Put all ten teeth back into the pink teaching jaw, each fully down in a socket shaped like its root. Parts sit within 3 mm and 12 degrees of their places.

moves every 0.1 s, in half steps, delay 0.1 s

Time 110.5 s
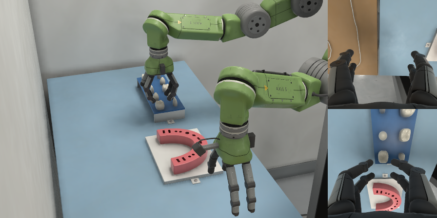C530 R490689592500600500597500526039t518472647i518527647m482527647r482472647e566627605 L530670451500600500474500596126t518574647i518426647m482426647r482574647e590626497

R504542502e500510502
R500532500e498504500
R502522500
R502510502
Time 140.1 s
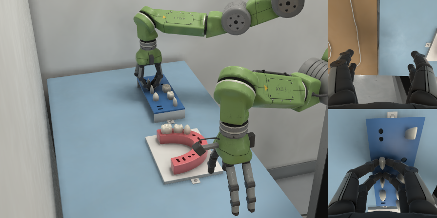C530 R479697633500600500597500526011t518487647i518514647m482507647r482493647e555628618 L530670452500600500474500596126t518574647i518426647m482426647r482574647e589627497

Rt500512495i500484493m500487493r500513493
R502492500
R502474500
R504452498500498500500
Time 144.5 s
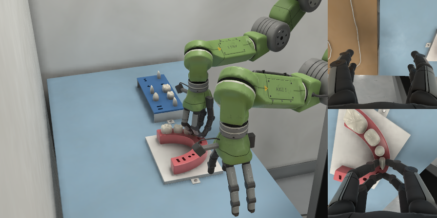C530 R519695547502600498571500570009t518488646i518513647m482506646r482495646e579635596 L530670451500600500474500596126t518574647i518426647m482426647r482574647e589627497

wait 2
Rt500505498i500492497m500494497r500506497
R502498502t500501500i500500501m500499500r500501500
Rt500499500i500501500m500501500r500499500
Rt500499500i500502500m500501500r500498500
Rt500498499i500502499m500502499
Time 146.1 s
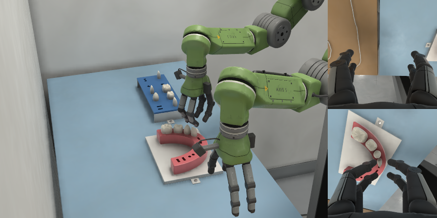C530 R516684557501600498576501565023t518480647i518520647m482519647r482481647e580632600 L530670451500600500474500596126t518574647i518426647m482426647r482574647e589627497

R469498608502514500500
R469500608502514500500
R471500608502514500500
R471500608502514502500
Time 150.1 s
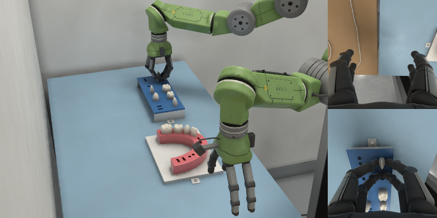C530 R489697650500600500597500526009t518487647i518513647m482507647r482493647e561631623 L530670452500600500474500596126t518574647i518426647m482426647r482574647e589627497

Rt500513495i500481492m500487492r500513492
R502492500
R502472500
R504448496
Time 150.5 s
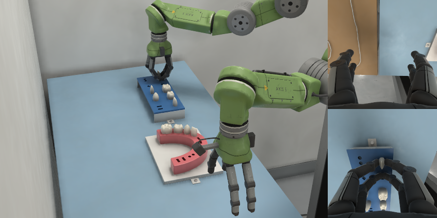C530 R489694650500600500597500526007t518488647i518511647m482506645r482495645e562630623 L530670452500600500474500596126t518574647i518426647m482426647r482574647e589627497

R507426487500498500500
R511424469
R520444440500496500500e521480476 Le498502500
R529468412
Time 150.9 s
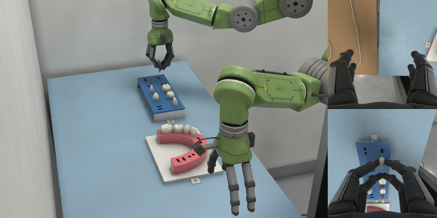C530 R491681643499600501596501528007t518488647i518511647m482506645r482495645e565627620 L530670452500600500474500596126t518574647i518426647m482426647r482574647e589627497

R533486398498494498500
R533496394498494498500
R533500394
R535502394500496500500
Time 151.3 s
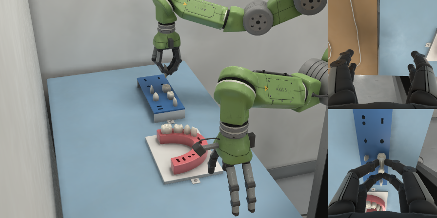C530 R497679621500600501595500531007t518488647i518511647m482506645r482495645e574628612 L530670451500600500474500596126t518574647i518426647m482426647r482574647e589627497

R535500394498494500500
R535500394498494498500
R533500394498496498500
R533500394498496500500
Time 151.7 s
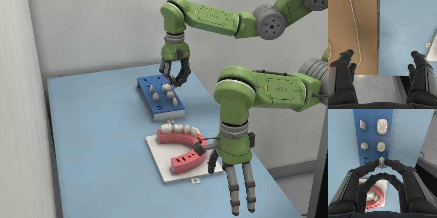C530 R504679598500600501594500534007t518488647i518511647m482506645r482495645e580630608 L530670452500600500474500596126t518574647i518426647m482426647r482574647e589627497

R533500396498494500500
R533500396498494498500
R535500394498496498500
R535500394498496500500
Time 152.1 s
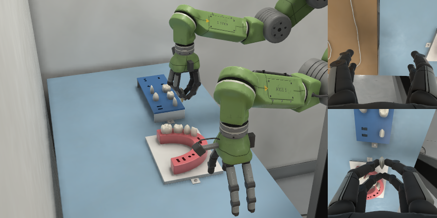C530 R511679575500600501593500538007t518488647i518511647m482506645r482495645e581631604 L530670452500600500474500596126t518574647i518426647m482426647r482574647e589627497

R533498394498494500500
R533498396
R531500398498496500500
R528506406498496500500
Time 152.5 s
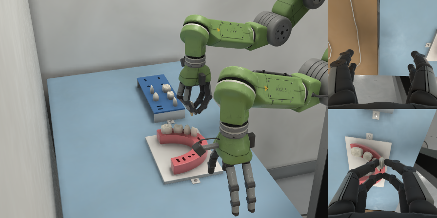C530 R518679553499600501591500541007t518488647i518511647m482506645r482495645e579631597 L530670451500600500474500596126t518574647i518426647m482426647r482574647e589627497

R523520429498496498500
R515530454498496498500
R508532481498498500500
R504524498
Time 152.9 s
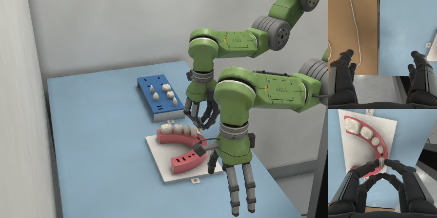C530 R521685541500600501590499543007t518488647i518511647m482506645r482495645e578633592 L530670451500600500474500596126t518574647i518426647m482426647r482574647e589627497

R502512504
hold
hold
hold
hold
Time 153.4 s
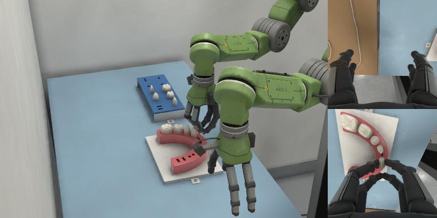C530 R521686541500600500590500543007t518488647i518511647m482506645r482495645e578634593 L530670451500600500474500596126t518574647i518426647m482426647r482574647e589627497

hold
R500500504
hold
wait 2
R500514504498502500500e498518500
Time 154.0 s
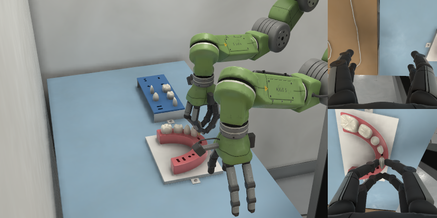C530 R521687542500600500590500543007t518488647i518511647m482506645r482495645e578634593 L530670451500600500474500596126t518574647i518426647m482426647r482574647e589627497

R500528504e500522502
R500534504i500483493
R500530502500502500500
R502526502
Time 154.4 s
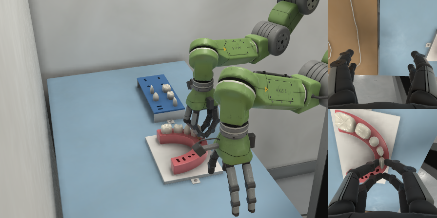C530 R521692542500600500591500542007t518488647i518511647m482506645r482495645e578638593 L530670451500600500474500596126t518574647i518426647m482426647r482574647e589628497

R502518502
hold
hold
R502500504
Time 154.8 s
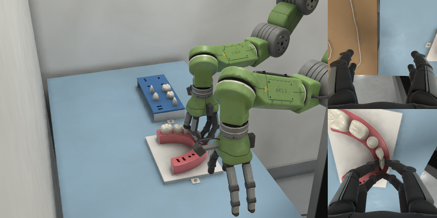C530 R521696542500600500591500542007t518488647i518511647m482506645r482495645e578638593 L530670451500600500474500596126t518574647i518426647m482426647r482574647e589628497

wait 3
Rt500506498i500491497m500494498r500506498
R502498502t500499500i500499500m500499500r500501500
Ri500501500m500501500r500499500
Rt500499500i500502500m500501500r500499500
Rt500499499i500502499m500502499r500498499
Rt500498499i500503499m500503499r500497499
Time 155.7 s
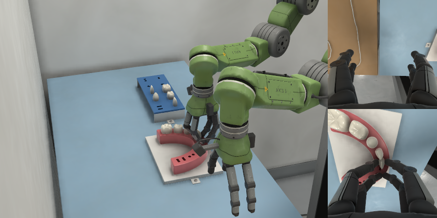C530 R521696542500600500591500542011t518486647i518513647m482508646r482492646e579638593 L530670451500600500474500596126t518574647i518426647m482426647r482574647e589628497

R500496502t500499500i500501500m500503500r500497500
R500480502t500494500i500506500m500509501r500491501
R500460504t500495500m500509501r500491501
R494448519498502498500t500497500m500508501r500492501
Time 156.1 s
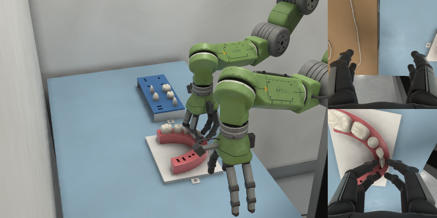C530 R521692542500600500591500542021t518481646i518518647m482515646r482485646e578637593 L530670451500600500474500596126t518574647i518426647m482426647r482574647e589628497

R484446538
R471462566496504498500
R459480589496506498500
R451492602496506498500
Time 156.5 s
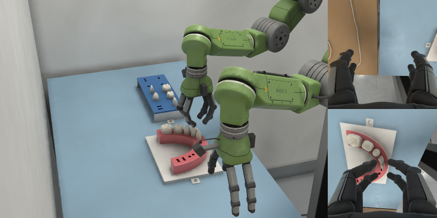C530 R515684554501600496592500539023t518481647i518520647m482519647r482481647e578635598 L530670451500600500474500596126t518574647i518426647m482426647r482574647e589628497

R449496604496506498500
R451498604498506498500
R451500604498506498500
R451500604498506498500
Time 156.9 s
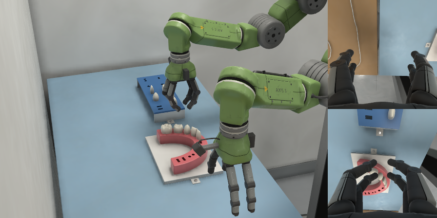C530 R504683576503600493594500535023t518481647i518520647m482519647r482481647e575634603 L530670451500600500474500596126t518574647i518426647m482426647r482574647e589628497

R451498604498506500500
R451498604496506500500
R451498604496506500500
R451500604498506498500
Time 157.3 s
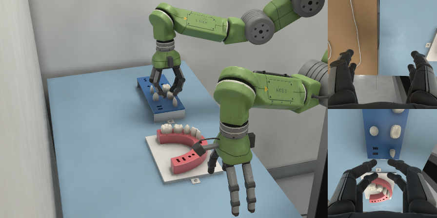C530 R493683598503599489595500531023t518481647i518520647m482519647r482481647e568632609 L530670451500600500474500596126t518574647i518426647m482426647r482574647e589628497

R451500604498506498500
R458512591498506500500
R466526572498504502500
R481542544
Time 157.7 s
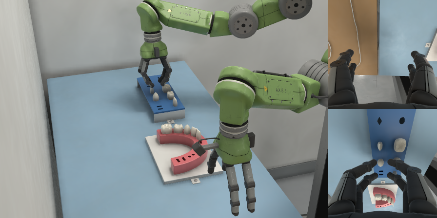C530 R484686617504599487596500527023t518481647i518520647m482519647r482481647e558629615 L530670452500600500474500596126t518574647i518426647m482426647r482574647e589628497

R492550519500502500500
R500546502
R502530498
R504516498
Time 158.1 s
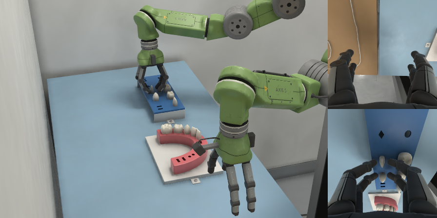C530 R483695619504599486597499526023t518481647i518520647m482519647r482481647e556632616 L530670452500600500474500596126t518574647i518426647m482426647r482574647e589628497

R502504500500500502500
hold
hold
hold
hold
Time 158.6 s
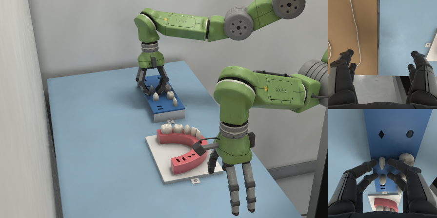C530 R483696619504599487597500526023t518481647i518520647m482519647r482481647e557632616 L530670452500600500474500596126t518574647i518426647m482426647r482574647e589628497

hold
R504498498
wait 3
Rt500504500i500495500m500496500r500504500
Rt500505500i500494500m500495500r500505500
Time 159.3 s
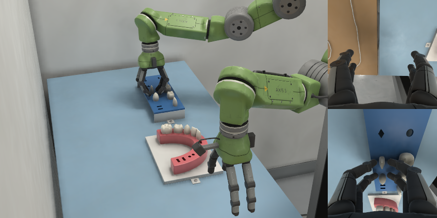C530 R483696619504599487597500526023t518481647i518520647m482519647r482481647e557632616 L530670452500600500474500596126t518574647i518426647m482426647r482574647e589628497

Rt500505500i500494500m500495500r500505500
Rt500505500i500494500m500495500r500505500
Rt500505500i500494500m500495500r500505500
Rt500505500i500494499m500495500r500505500
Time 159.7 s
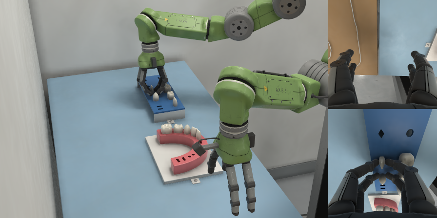C530 R483696619504599487597500526010t518487647i518513647m482513647r482487647e557632616 L530670452500600500474500596126t518574647i518426647m482426647r482574647e589628497

Rt500500499i500499499m500495500r500505500
Rt500499499m500495500r500505500
Rm500495500r500505500
Rt500506499i500493498m500496498r500504498
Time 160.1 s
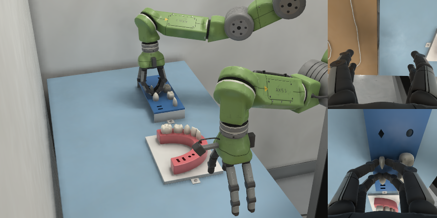C530 R483696619504599487597500526010t518486647i518513647m482508647r482493647e557632616 L530670452500600500474500596126t518574647i518426647m482426647r482574647e589628497

Rt500510497i500487495m500491495r500509495
Rt500513495i500483493m500487492r500513492
R502492502
R502472502i500483493m500488494r500512494
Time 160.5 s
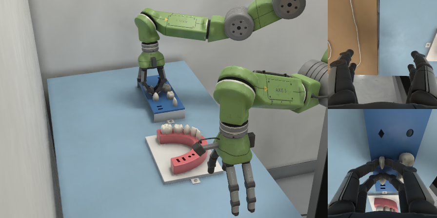C530 R483696619504599486597500526007t518489647i518511647m482506645r482494645e557632616 L530670452500600500474500596126t518574647i518426647m482426647r482574647e589628497

R504448496
R508426485500502500500
R517424468500504500500
R530444440500506500500
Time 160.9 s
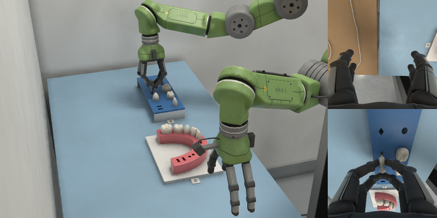C530 R483684617503599487597501525007t518489647i518511647m482506645r482495645e559629615 L530670452500600500474500596126t518574647i518426647m482426647r482574647e589628497

R541470415500506498500
R548488400500506498500
R549498396498506498500
R549500398498506498500
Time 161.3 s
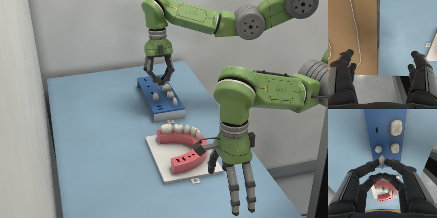C530 R492678599502599487598500521007t518489647i518511647m482506645r482495645e567631608 L530670452500600500474500596126t518574647i518426647m482426647r482574647e589628497

R549500398
R549500398500504500500
R550500400500506500500e528508479
R550500400498506500500e522504480
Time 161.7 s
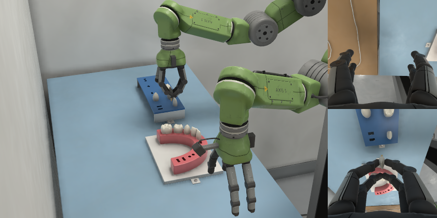C530 R502678577502599487599500517007t518489647i518511647m482506645r482495645e574634603 L530670452500600500474500596126t518574647i518426647m482426647r482574647e589628497

R549500398498506498500
R549500398498506500500
R548500400498506500500
R548500400498506500500
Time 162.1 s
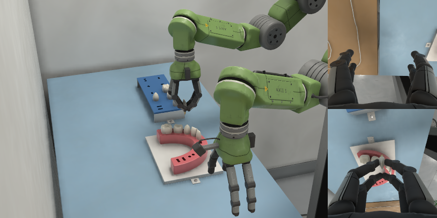C530 R512679555501599487599500512007t518489647i518511647m482506645r482495645e577635598 L530670451500600500474500596126t518574647i518426647m482426647r482574647e589628497

R543504411498506498500
R535518430498504498500
R523530455498504500500
R512532481498502500500
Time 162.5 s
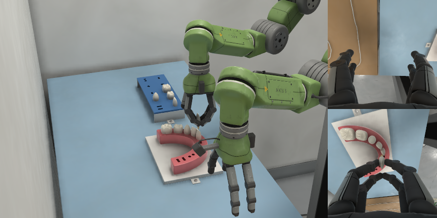C530 R520681537501599487600500509007t518489647i518511647m482506645r482495645e578637593 L530670451500600500474500596126t518574647i518426647m482426647r482574647e589628497

R504524498
R500512504
hold
hold
